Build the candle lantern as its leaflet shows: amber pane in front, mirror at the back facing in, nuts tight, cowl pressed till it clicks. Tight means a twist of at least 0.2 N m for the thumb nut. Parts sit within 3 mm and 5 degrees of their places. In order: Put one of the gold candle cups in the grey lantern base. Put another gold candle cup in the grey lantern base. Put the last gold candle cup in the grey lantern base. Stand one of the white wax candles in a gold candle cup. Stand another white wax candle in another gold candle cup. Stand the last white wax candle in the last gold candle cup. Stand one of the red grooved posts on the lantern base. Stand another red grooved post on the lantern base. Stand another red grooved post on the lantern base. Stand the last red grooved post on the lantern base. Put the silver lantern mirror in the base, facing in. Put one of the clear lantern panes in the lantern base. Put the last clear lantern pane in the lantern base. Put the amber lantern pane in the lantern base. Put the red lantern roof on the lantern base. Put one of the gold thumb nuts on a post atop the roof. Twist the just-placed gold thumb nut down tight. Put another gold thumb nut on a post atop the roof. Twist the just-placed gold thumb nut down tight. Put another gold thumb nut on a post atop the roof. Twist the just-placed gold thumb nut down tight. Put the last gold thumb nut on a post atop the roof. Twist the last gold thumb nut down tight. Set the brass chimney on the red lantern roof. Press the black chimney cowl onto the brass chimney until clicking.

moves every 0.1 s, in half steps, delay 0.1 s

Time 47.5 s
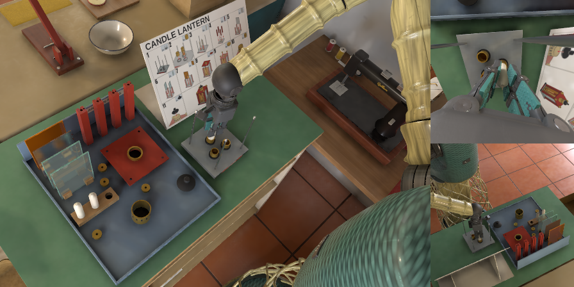C558 R537745410501600500459500591016e625616449

R500500498
hold
hold
R500500500500500500513
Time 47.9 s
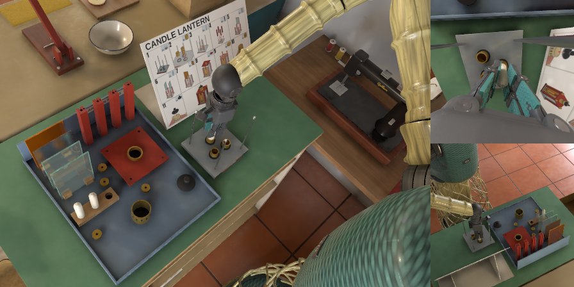C558 R537746409500600500459500591016e625616450

hold
hold
hold
R499492498
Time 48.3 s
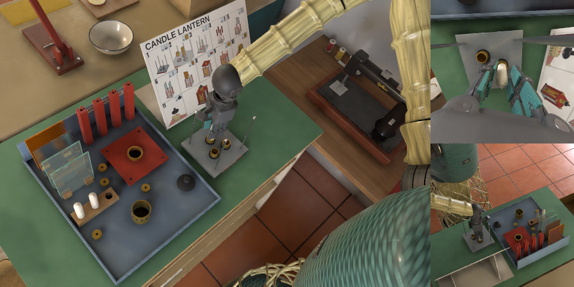C558 R537746410500600500459500591029e625616450

R500468498
R500442498e528476495
R500418498e537470491
R499406498e538462487
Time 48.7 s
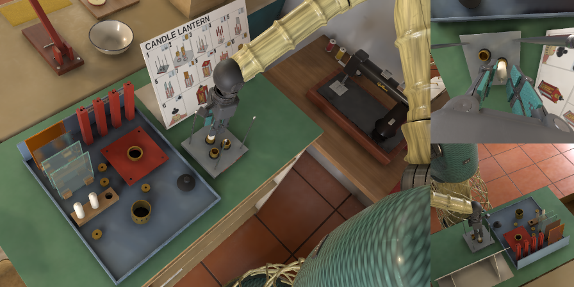C558 R537739409500600500459500591029e629613449

R491402494e531460483
R483406487e515460481
R466414473e489462479
R446430460500498500500e457464475
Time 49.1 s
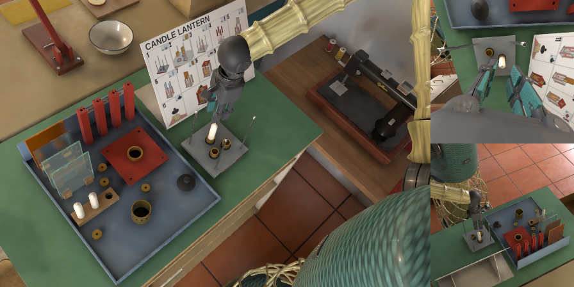C558 R535718408500600500459500591029e636605446

R431460448500496498500e426470473
R421486443499496498500e408480473
R420506441498496500500e401492473
R420516441500496502500e400500473
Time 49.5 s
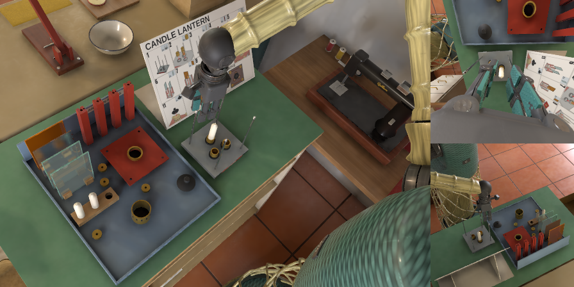C558 R522708398501600500457500590029e621598439

R420518441500496502500e401504469
R420520439500496502503e403508468
R418522439500496502500e405514466
R420522441e408516463
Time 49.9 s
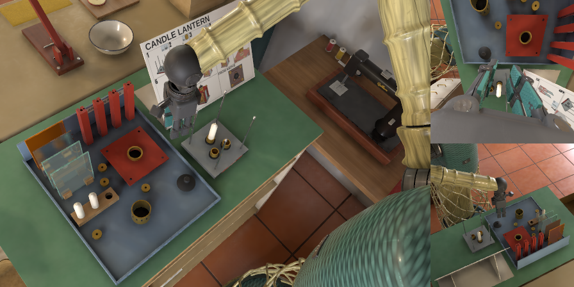C558 R504712384501600500454500589031e599599432

R422522441498498501500e413518462
R422522441500496502500e415522460
R420522441500496502500e416524456
R420522441500496502500e418528455
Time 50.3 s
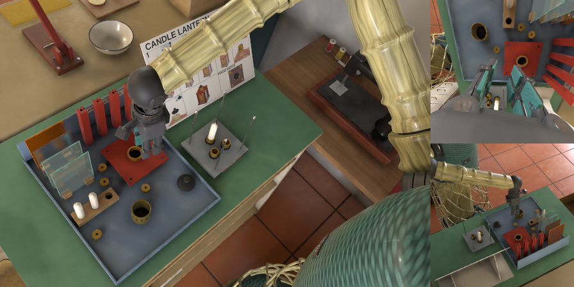C558 R485717369501600500452501588032e574604421

R420522441500496502500e421528452
R422522441500496502503e424530450
R420520441e426534449
R425524444500498502500e432536450
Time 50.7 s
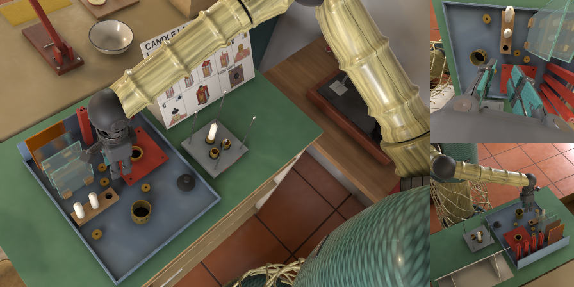C558 R469721358502600499450501586032e561609412

R441534456e444538459
R460540471500498502503
R482534489500498502503
R496522499
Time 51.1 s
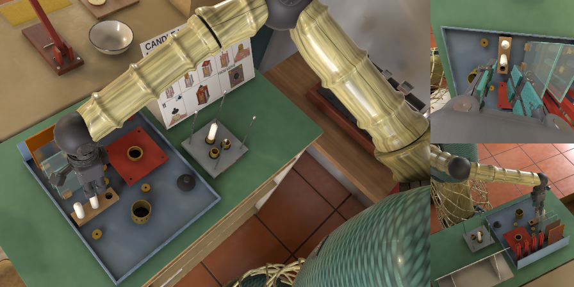C558 R456729347502600499448502585035e548618402

R501510502
hold
R500500500
hold
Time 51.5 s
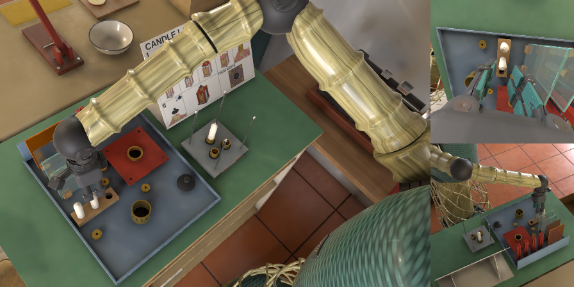C558 R456731347501600499448502585035e548618402

hold
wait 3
R500522500
R498544500502500500500
R498552501e486526497
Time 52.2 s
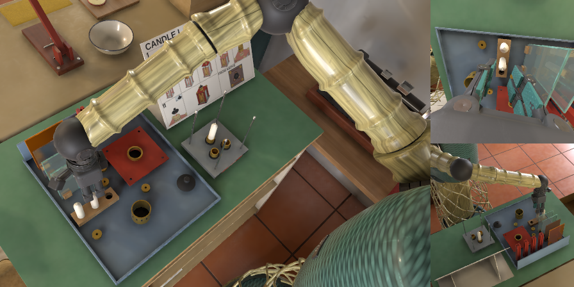C558 R456733347501600499448501585035e547619402

R498550501e488528499
R500548500e488528499
R500542498e488524497
R500532498e492516498
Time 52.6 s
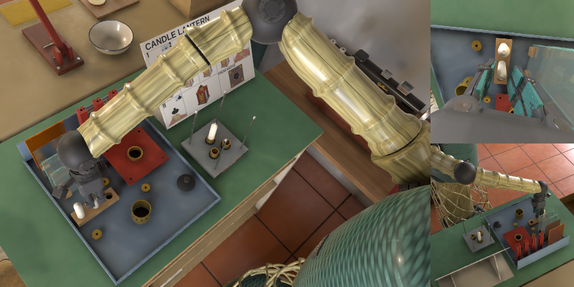C558 R455744348501600500448501585035e544625401

R500518500e496510499
Re500502500
R502500500
R502500500500500500476
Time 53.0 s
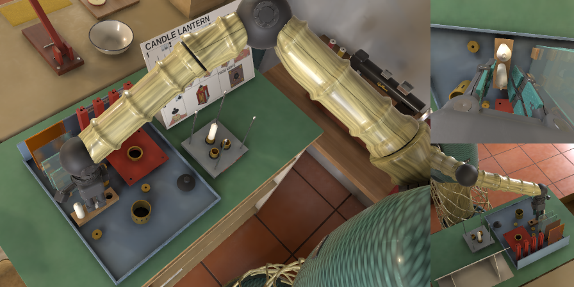C558 R455749348501600500448501585035e543628401

R500500500
hold
hold
hold
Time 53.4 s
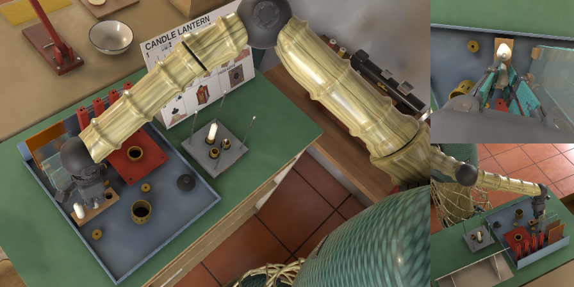C558 R455749348501600500448501585016e543628401

hold
R500490498502500500494
R500472498
R500460500500500500500
R502460500e512484509
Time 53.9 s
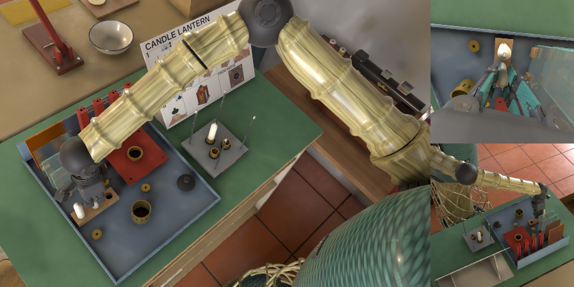C558 R455746348500600500448500585016e543625400

R500472500
R500488500
hold
hold
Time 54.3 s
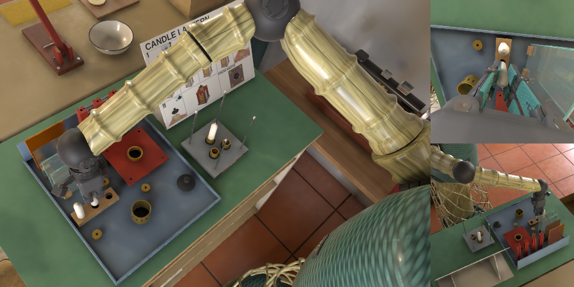C558 R456740348501600500448500585016e545623402

hold
R503474503500502500500
R511450507500506500500
R540446520500520500500e542452523
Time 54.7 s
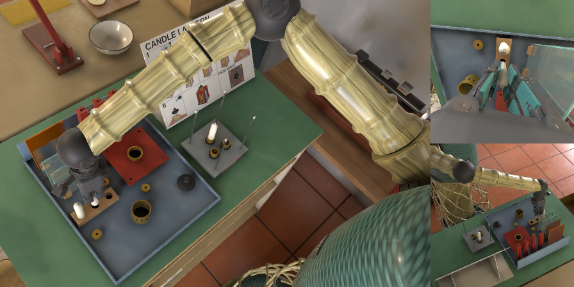C558 R456736348500600500449500586016e547619402

R571456536500536500500e561444538
R585462548498544500500e572438541
R588466551499546498500e573440537
R588470551500546498500e576442535
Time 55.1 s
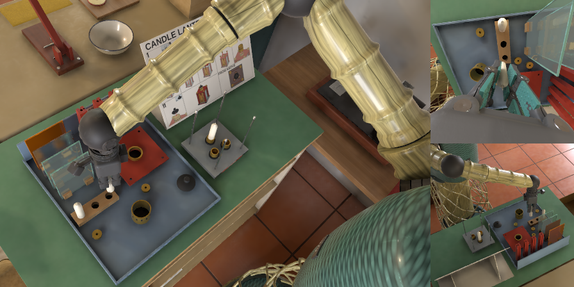C558 R469728355500600500470500595016e558609408

R589470549500546498500e577442529
R591468549499546498500e580446526
R590468551499546496500e583448525
R590468551501546496500e583450521
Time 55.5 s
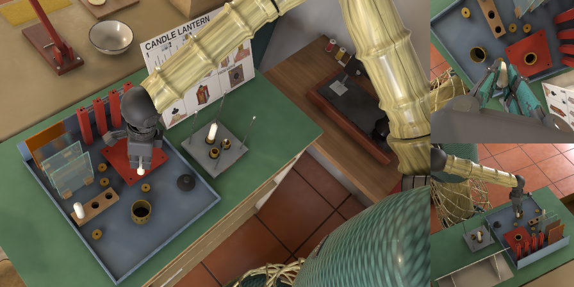C558 R491720368500600499509501600016e580593417

R589470549500546498500e586452517
R589470549500546498500e591454514
R588468551500546498500e592458511
R590468551500546498500e595460509
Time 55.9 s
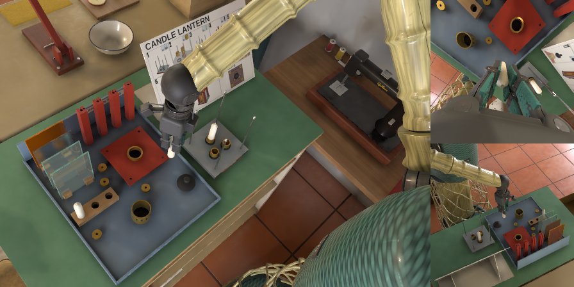C558 R510713379500600500543500590016e601582420

R590470551501548496500e596462505
R590480551501548496500e592468502
R589494549500546498500e584476502
R574528543500538498500e550490504
